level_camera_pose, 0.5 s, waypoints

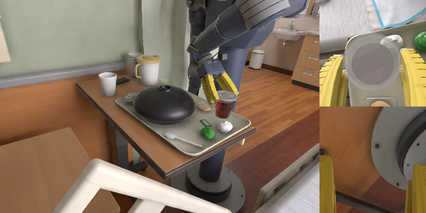R 198 988 1307, -9 99 -8, 87 4 -49, 110. L 259 329 733, 38 68 -63, -85 0 -52, 81. Camera 1257, 2 45 89, 100 -4 0
R549747577491599492587504451110 L565582433538568437415500448081

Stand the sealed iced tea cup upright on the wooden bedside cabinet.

L556570428535568436412500452078
